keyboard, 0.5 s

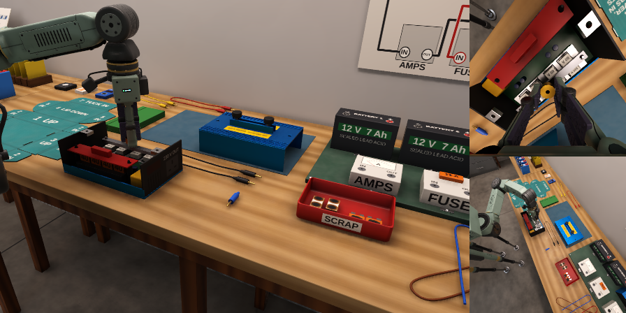R -229 333 742, 0 100 0, -34 0 94, 23. Base. Camera 1209, 1 45 89, 100 -3 0

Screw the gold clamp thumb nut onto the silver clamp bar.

> q38 z15
